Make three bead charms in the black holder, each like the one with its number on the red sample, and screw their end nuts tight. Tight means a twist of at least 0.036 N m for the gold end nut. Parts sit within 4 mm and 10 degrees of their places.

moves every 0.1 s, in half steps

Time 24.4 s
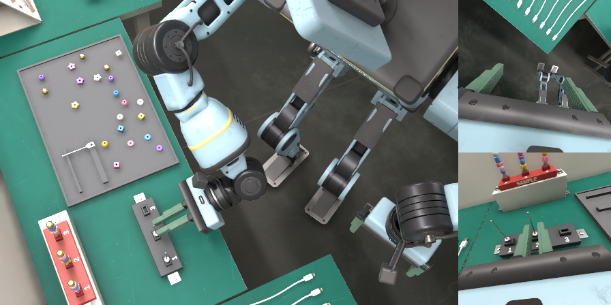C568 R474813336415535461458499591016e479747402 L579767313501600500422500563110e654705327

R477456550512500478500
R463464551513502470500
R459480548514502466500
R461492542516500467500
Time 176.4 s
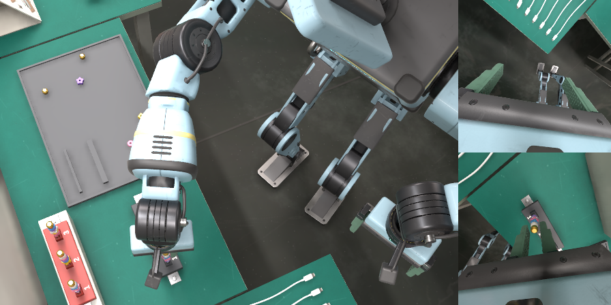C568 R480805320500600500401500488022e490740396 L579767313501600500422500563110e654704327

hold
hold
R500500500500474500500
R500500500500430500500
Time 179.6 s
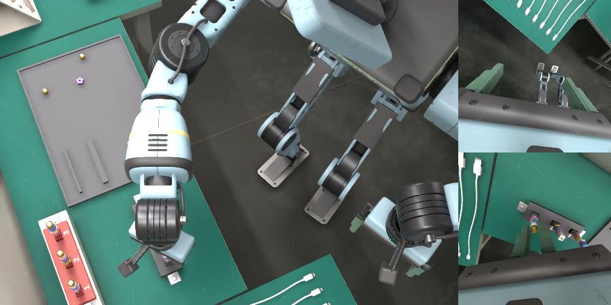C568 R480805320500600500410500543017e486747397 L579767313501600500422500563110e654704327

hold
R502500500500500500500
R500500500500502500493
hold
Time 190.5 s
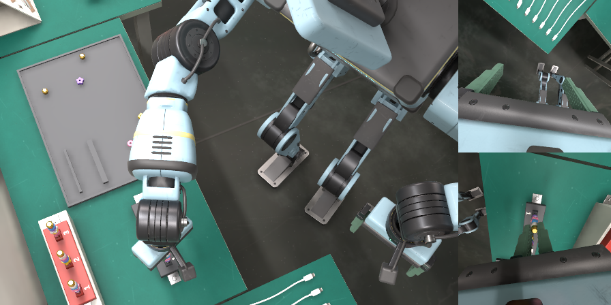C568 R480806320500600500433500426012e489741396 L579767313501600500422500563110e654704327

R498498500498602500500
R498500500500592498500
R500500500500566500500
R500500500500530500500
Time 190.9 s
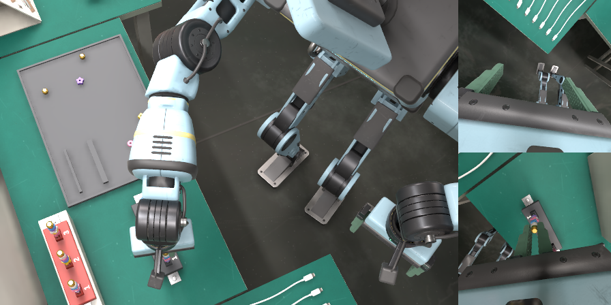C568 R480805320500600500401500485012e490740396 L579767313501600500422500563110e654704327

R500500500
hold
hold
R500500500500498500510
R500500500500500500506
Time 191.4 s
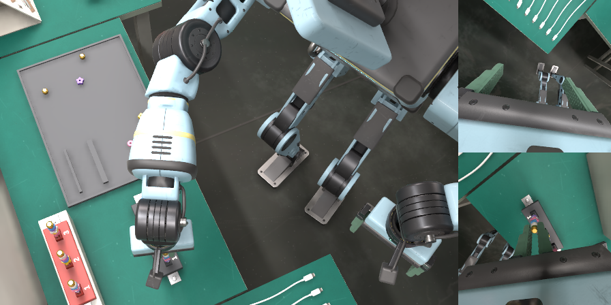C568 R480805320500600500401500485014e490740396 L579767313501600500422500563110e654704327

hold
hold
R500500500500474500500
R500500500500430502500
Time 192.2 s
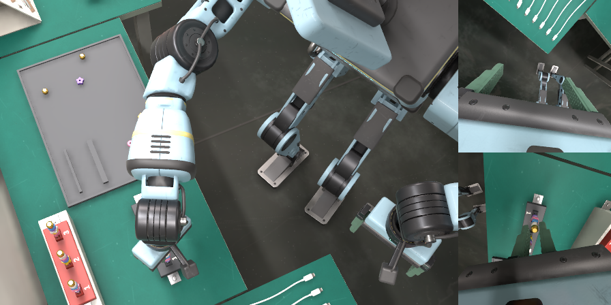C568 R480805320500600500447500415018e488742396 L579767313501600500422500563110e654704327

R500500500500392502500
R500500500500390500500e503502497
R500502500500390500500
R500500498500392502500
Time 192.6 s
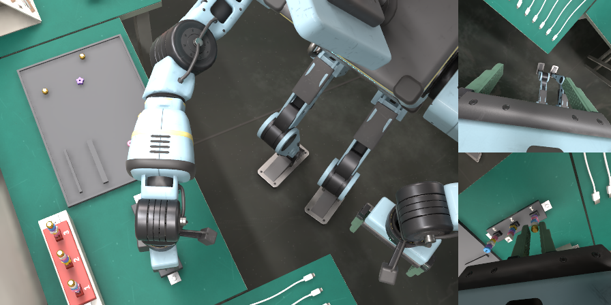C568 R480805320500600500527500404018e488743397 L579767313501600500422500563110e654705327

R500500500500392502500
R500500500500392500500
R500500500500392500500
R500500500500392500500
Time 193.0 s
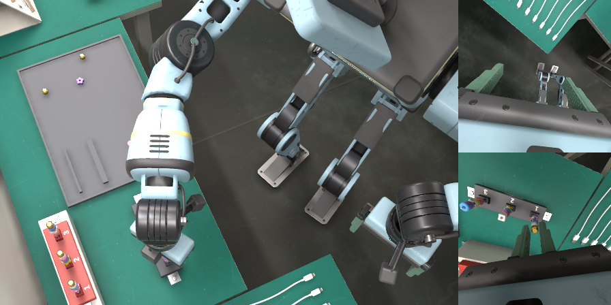C568 R480805320500600500584500445018e487744397 L579767313501600500422500563110e654705327

R500500500502392500500
R500500500500390502500
R500500500500390502500
R498500500500392500500
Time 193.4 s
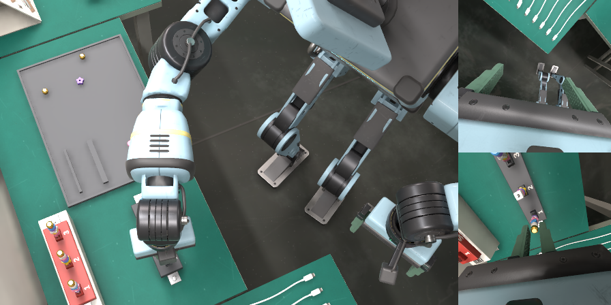C568 R480805320500600500597500526018e486746397 L579767313501600500422500563110e654705327

R500500500500392500500
R500500500500392500500
R500500500500392500500
R500502500500390500500e500502498
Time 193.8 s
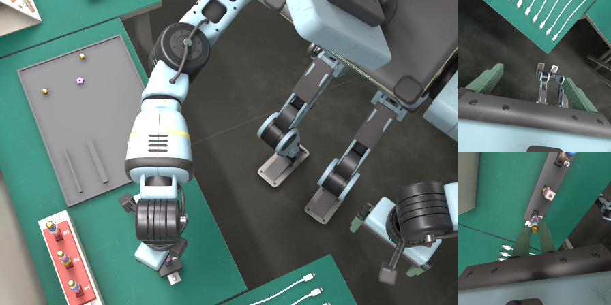C568 R480805320500600500538500593018e486747397 L579767313501600500422500563110e654705327

R500500500500390500500
R502498499500392502500
R500500500500392502500
R500502500502392500500
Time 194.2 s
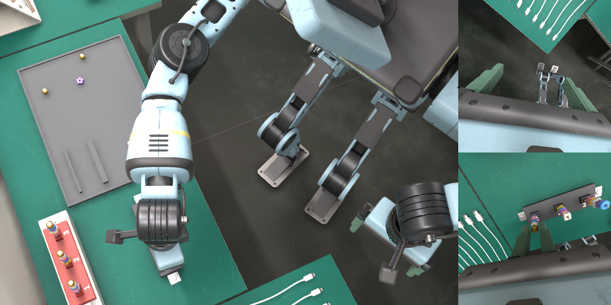C568 R480805320500600500457500590018e486747397 L579767313501600500422500563110e654705327

R500500500502398500500
R502500500500408500500
R500500500500434500500
R500500500500470500500
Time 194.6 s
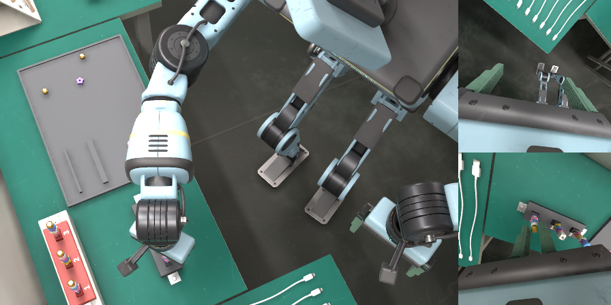C568 R480805320500600500410500544018e486749397 L579767313501600500422500563110e654705327

R500500500
hold
R500500500500500500493
hold
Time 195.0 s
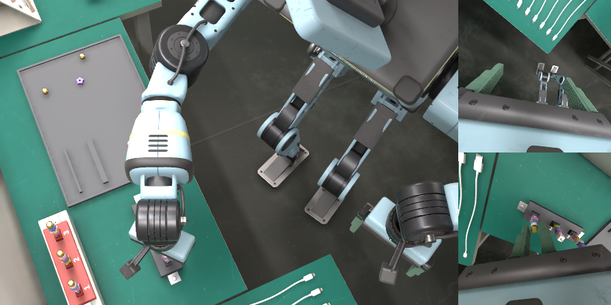C568 R480805320500600500409500541013e486749397 L579767313501600500422500563110e654705327

hold
R500500500500502500495
hold
R500500500500500500500
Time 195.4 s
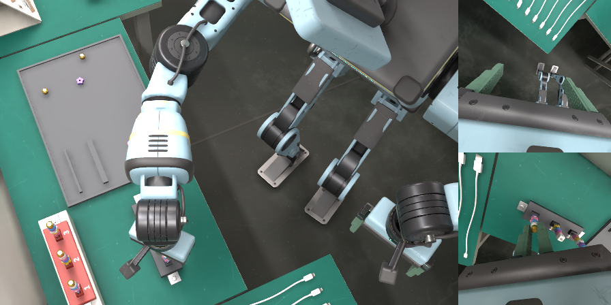C568 R480805320500600500409500542012e486749397 L579767313501600500422500563110e654705327

R500500500500524500500
R500500500500568500500
R500500500500598500500e502492500
R500500500500608500500
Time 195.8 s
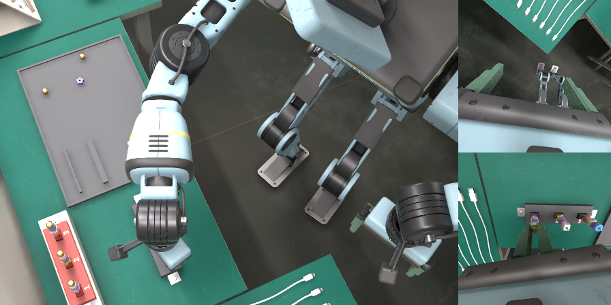C568 R480805320500600500444500583012e486748397 L579767313501600500422500563110e654705327

R500500500500608500500
R500500500500608500500
R500500500500608500500
R500500500498610500500
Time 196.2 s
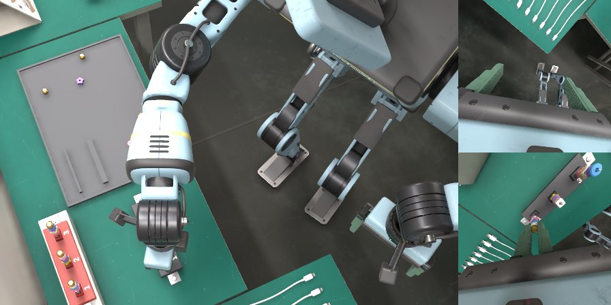C568 R480805320500600500523500597012e486747397 L579767313501600500422500563110e654705327

R500500500498610500500
R498500500500608500500
R498500500500608500500e507488496
R500500500500608500500
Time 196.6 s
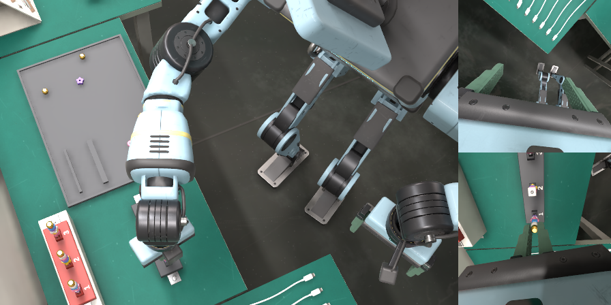C568 R480805320500600500582500557012e487746397 L579767313501600500422500563110e654705327

R500500500498608500500
R500500500498610500500
R500500500500610500500
R500500500500608498500
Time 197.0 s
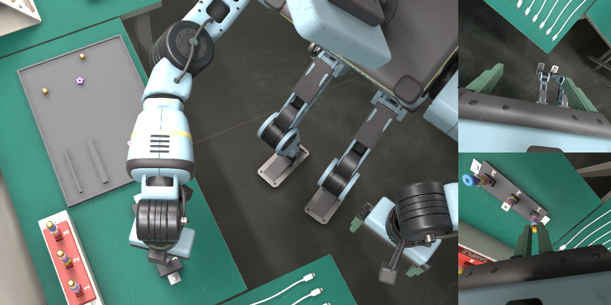C568 R480805320500600500595500468012e487744397 L579767313501600500422500563110e654704327

R500500500500608498500
R500500500500610500500
R500500500500610500500
R500500500500608500500
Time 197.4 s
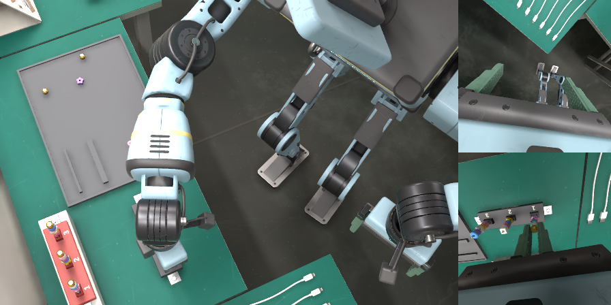C568 R480805320500600500540500409012e487744397 L579767313501600500422500563110e654704327

R500500500500608500500
R500500500500610500500
R500500500500610498500
R500500500500610500500e509490498
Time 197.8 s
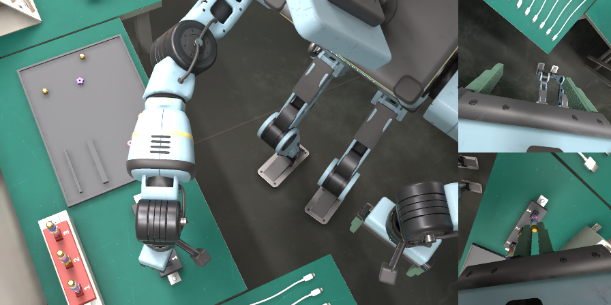C568 R480805320500600500460500408013e488743396 L579767313501600500422500563110e654704327

R500500500500610500500
R500500500500608500500
R500500500498602500500
R500500500498592500500
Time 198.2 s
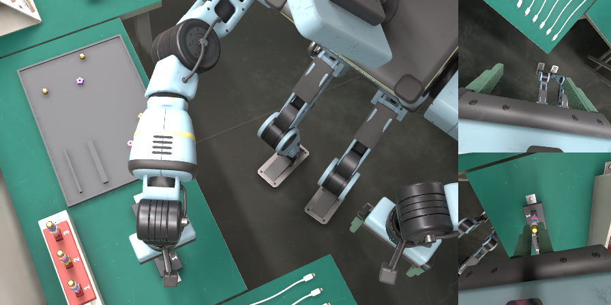C568 R480805320499600500407499464013e489741396 L579767313501600500422500563110e654704327

R500500500500566498500
R500500500500530498500
R500500500500508500500
hold
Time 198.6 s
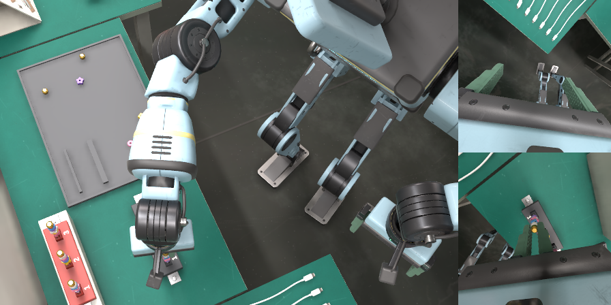C568 R480805320500600500401500485012e490740396 L579767313501600500422500563110e654704327

hold
R500500500500500500510
R500500500500500500508
hold
hold
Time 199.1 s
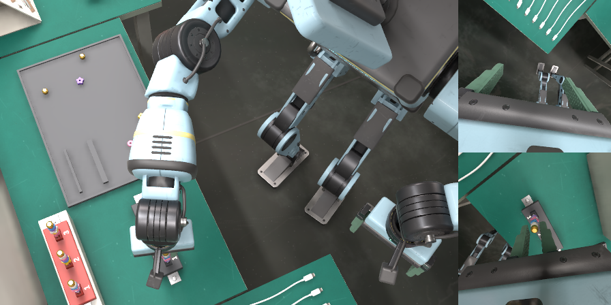C568 R480805320500600500401500485020e490740396 L579767313501600500422500563110e654704327

R500488502
R497468503
R483462520500484500500
R461474550500458500500
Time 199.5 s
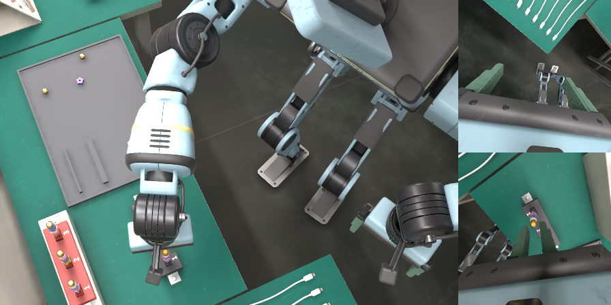C568 R479800322500600500402500480020e487737398 L579767313501600500422500563110e654704327

R443488574500432500500e427454569
R437498581500412500500
R439502580502402500500
R443504572502396500500
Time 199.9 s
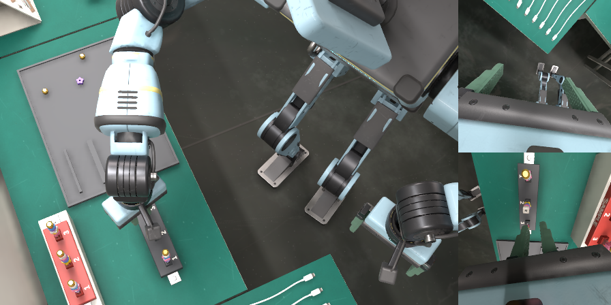C568 R467799337500600500425500434020e472729414 L579767313501600500422500563110e654704327

R448504570502396500500
R451506566500396500500
R452508562500396500500
R455510559502396500500
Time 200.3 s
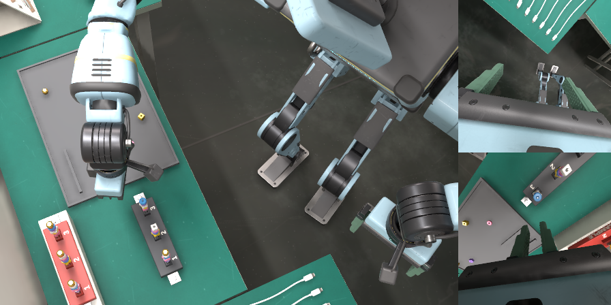C568 R455800354500600500505500400020e460731429 L579767313500600500422500563110e654704327

R455512557502394500500e470514554
R457514557500394500500e472514555
R458514555500396500500e475516552
R458512555502396500500e479516552
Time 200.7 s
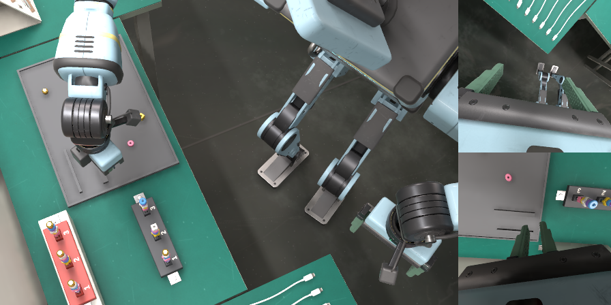C568 R445803367500600500575500434020e454735442 L579767313500600500422500563110e654704327

R458514555500396500500e480516555
R458514555500396500500
R458514555500396500500
R458514554500398500500
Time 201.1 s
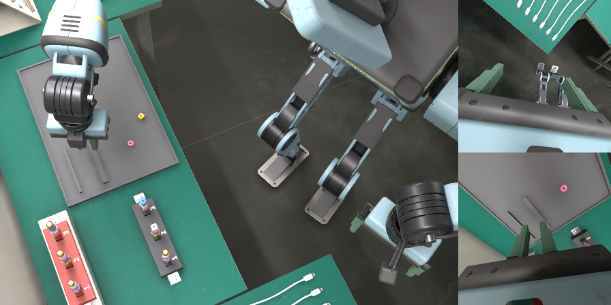C568 R437806377500600500600500498020e450739453 L579767313500600500422500563110e654704327

R458514554500400502500
R458514555501400502500
R455514559502400500500
R455514559500402500500
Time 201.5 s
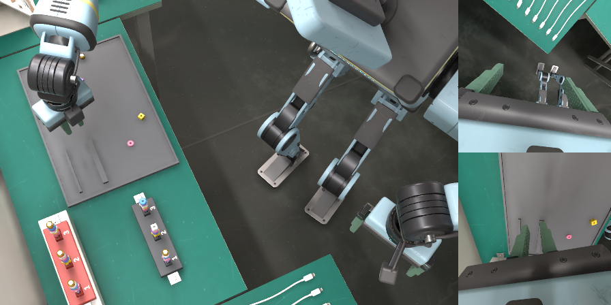C568 R426809391500600500567500575020e448744464 L579767313501600500422500563110e654704327

R454516561500406500500
R451516564502408500500
R449516566502408500500
R446522567500412500500
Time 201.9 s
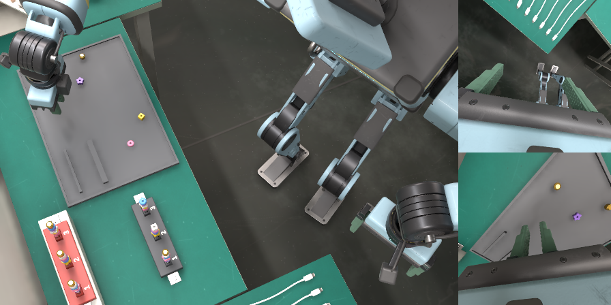C568 R416813405500600500502500600020e448748474 L579767313501600500422500563110e654704327

R445528571500418500500
R456530561500440500500
R470526540500468502500
R483518520501486502500
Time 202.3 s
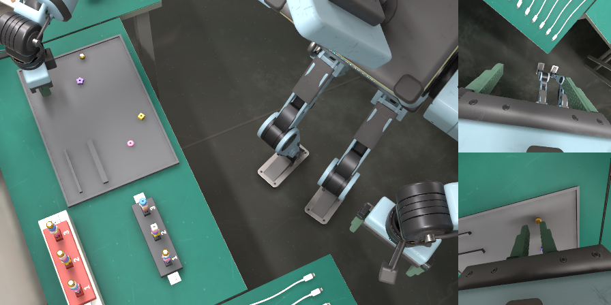C568 R406819418500600500458501591020e448752481 L579767313501600500422500563110e654704327

hold
R500500500500500500500
R500500500
hold
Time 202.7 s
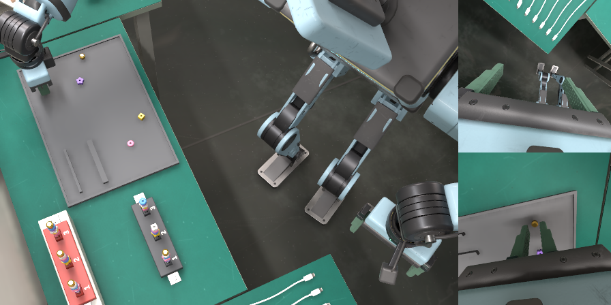C568 R405820419500600500456500590020e448752481 L579767313501600500422500563110e654704327

R500508500
R500518500
R500522500
R500520500
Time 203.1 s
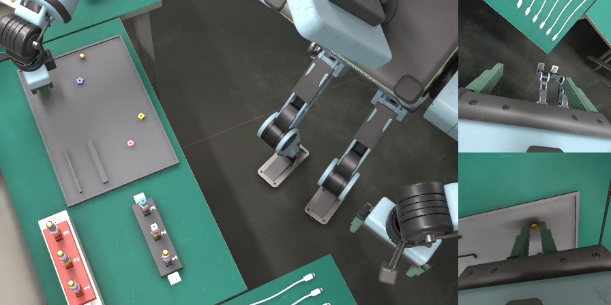C568 R405823419500600500457500590020e448753481 L579767313501600500422500563110e654704327

R500514500
R500510500500500500493
hold
R500500500500500500493
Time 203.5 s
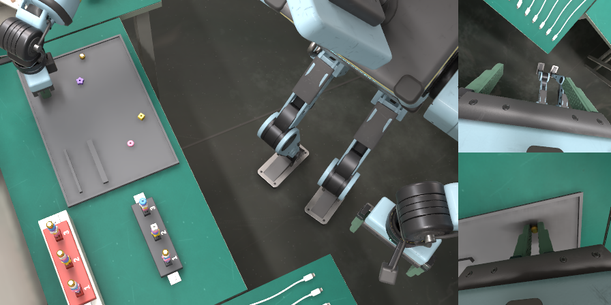C568 R405825419500600500457500590013e448754481 L579767313501600500422500563110e654704327

R500500500500500500495
hold
R500500500500500500495
R500498500
R502482499
R503460495e500480500
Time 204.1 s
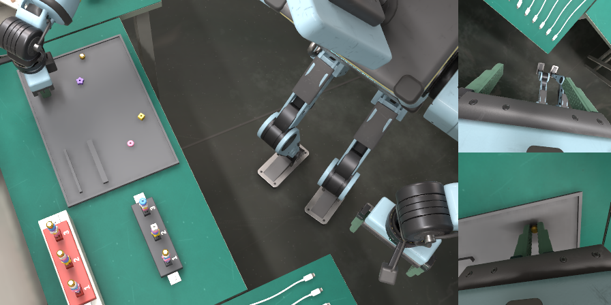C568 R405825419500600500457500590012e448754481 L579767313501600500422500563110e654704327

R521450474500494500500
R544452447500486500500
R559464426500480500500
R563474419500476498500
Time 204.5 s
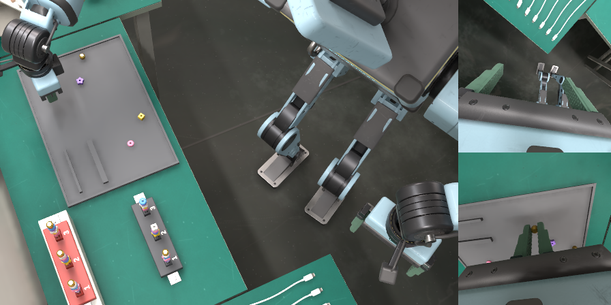C568 R413814409500600500449500586012e448749477 L579767313501600500422500563110e654704327

R566478415500472498500e497482444 Le500500502
R568478418500470500500e500480442
R568476418500468500500e503482439
R566478415500466500500
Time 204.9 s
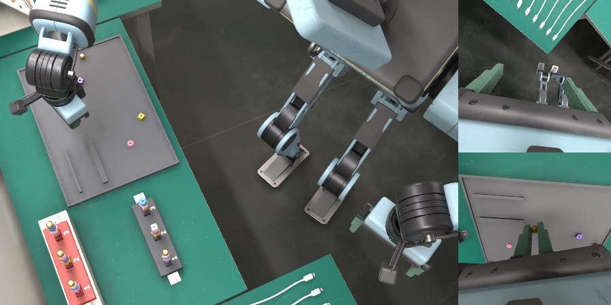C568 R428809390500600500430500572012e448746464 L579767313501600500422500563110e653704327

R566480415500466500500
R568480418500466500500
R568478418498466500500
R566478417498466500500e521486423
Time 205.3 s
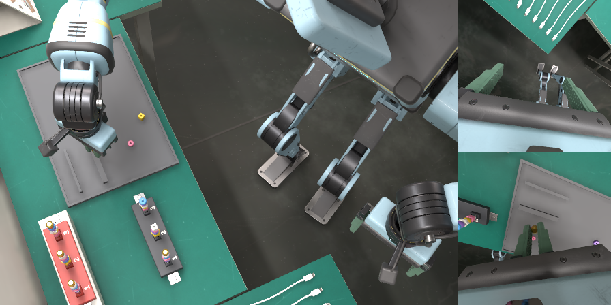C568 R443804372500600500414500551012e450744448 L579767313501600500422501563110e654704327

R566480415500466500500e528484418
R566482415500468500500
R568486416500472500500
R568494416500474500500
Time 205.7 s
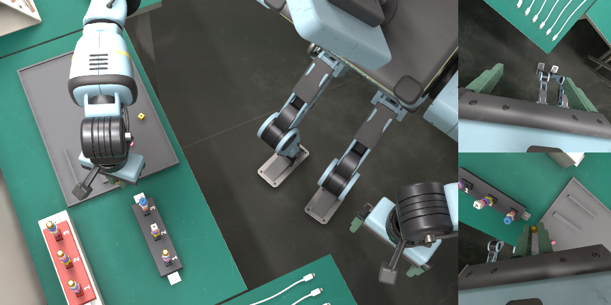C568 R457800353500600500404500529012e457741429 L579767313501600500422501563110e654704327

R566500417498478500500
R563504421498482500500
R553504435498488501500
R538504454
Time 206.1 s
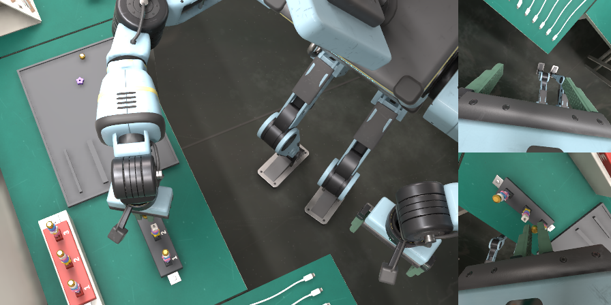C568 R471800336500600500401500515012e468743413 L579767313501600500422500563110e654704327

R518502476500500500500
R506502493
R500500500
hold
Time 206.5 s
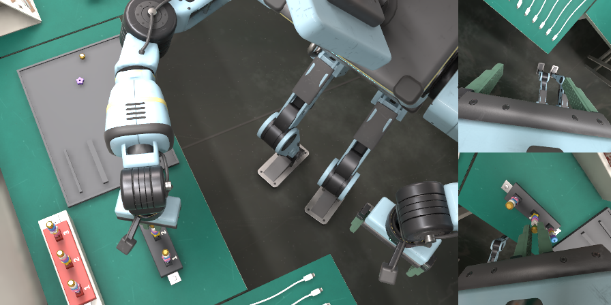C568 R473801333500600500401500515012e471744410 L579767313501600500422500563110e654704327

hold
R500500500
R500504502
R501510504
R502514507
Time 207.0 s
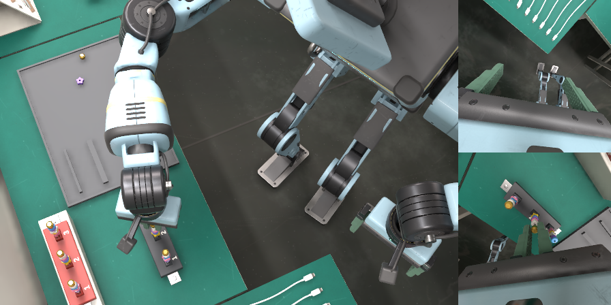C568 R474802333500600500401500515012e471744410 L579767313501600500422500563110e654704327

R501512504
R500512502
R500514500
R500512500e500500498
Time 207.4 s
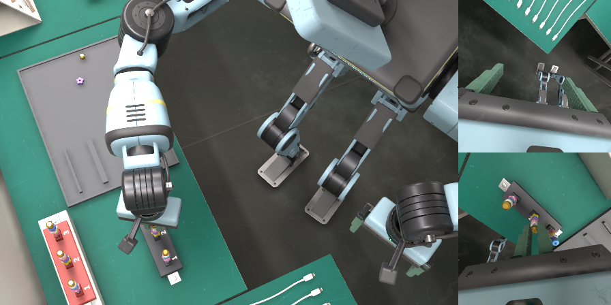C568 R474805334500600500401500515012e470746410 L579767313501600500422500563110e654704327

R500506500e502494500
hold
hold
hold
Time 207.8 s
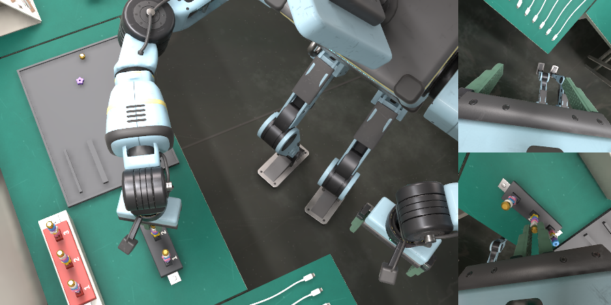C568 R474805334500600500401500515012e470745410 L579767313501600500422500563110e654704327

hold
R500502500500542500500
R500502500500586500500
R500502500500602500500
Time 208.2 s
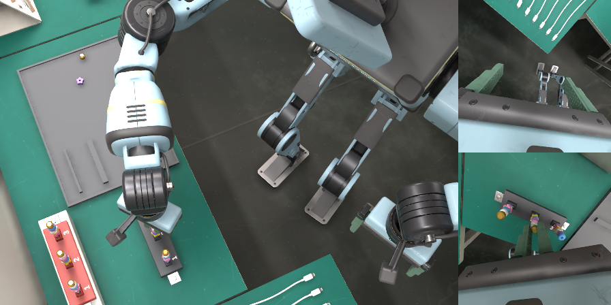C568 R474805334500600500416500554012e470745410 L579767313501600500422500563110e654704327

R500502500500604500500
R500502500500604498500
R500502500500604498500e502490500
R500502500500604500500 Le500506498
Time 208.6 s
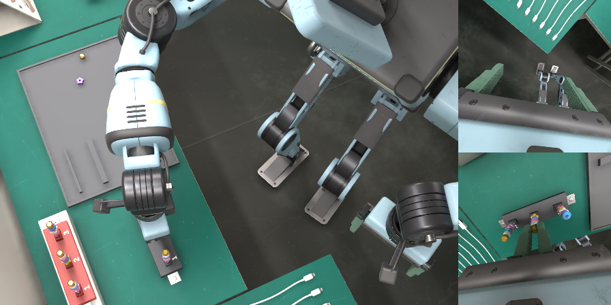C568 R474805334500600500478500598012e471743410 L579767313501600500422500563110e654704327

R500502500500604500500
R500502500500604500500
R498502500500604500500e504488501
R498502500500602500500
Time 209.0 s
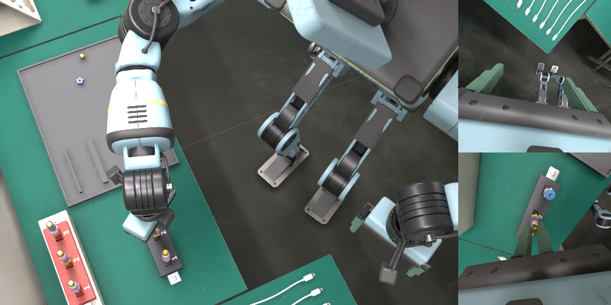C568 R474805334500600500546500589012e471741410 L579767313500600500422500563110e654704327

R500502500498602500500
R500502500498602500500
R500502500500604500500
R500502500500604500500e507486496
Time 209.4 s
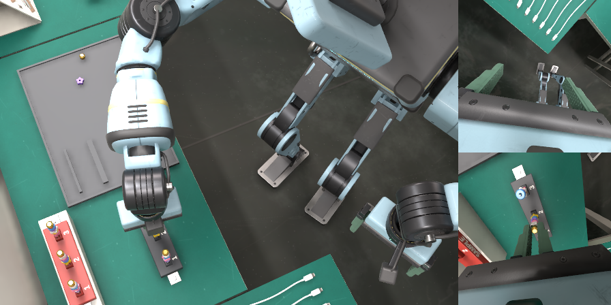C568 R474805334500600500595500530012e472740410 L579767313501600500422500563110e654704327

R500502500500602500500
R500502500500602498500
R500502500500602498500
R500502500500602500500
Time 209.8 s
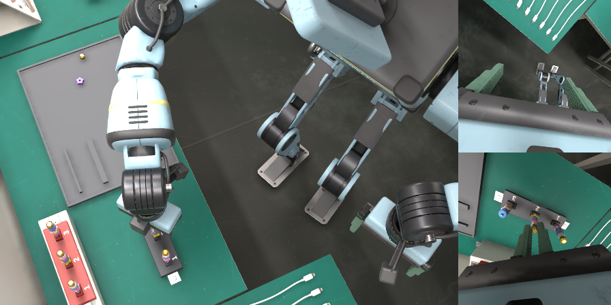C568 R474805334500600500584500446012e473737410 L579767313501600500422500563110e654705327

R500502500500604500500e510484494
R500502500500604500500
R500502500500602500500
R500502500500602500500
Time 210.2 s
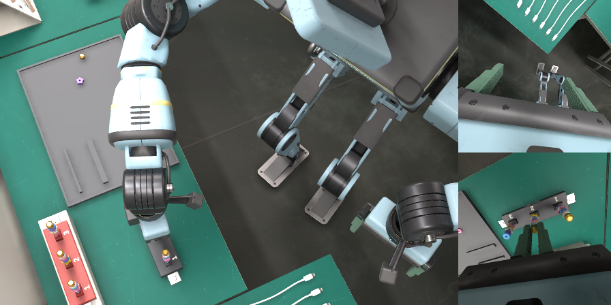C568 R474805334500600500521500402012e475734409 L579767313501600500422500563110e654705327

R500502500500602500500
R500502500500602500500
R500502500500604498500
R500502500500604498500e514484495
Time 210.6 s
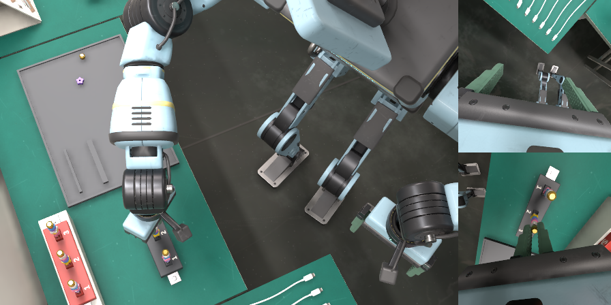C568 R474805334500600500445500416012e477732408 L579767313501600500422500563110e654705327

R498502500500600500500
R500502500500590500500e500500498
R500502500500576500500
R498502500500546500500
